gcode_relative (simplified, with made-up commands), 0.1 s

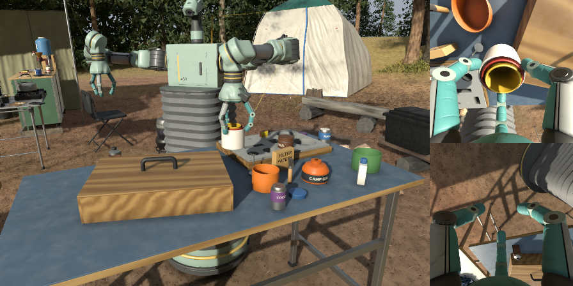R 303 -384 239, 0 0 -100, 0 100 0, 60, tips 0 -38 146, 33 19 147, -33 19 147. L 544 363 192, 0 0 -100, 96 -27 0, 71, tips 0 43 146, 37 -22 146, -38 -22 147. Base. Camera 1466 670 462, -88 -36 -32, -37 93 -2

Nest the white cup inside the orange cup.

T1 G91 G1 X0.0 Y0.3 Z0.1 A0.0 B0.0 C0.0 S59.9
T2 G91 G1 X4.0 Y23.0 Z-0.7 A-0.3 B0.2 C-0.5 S56.6
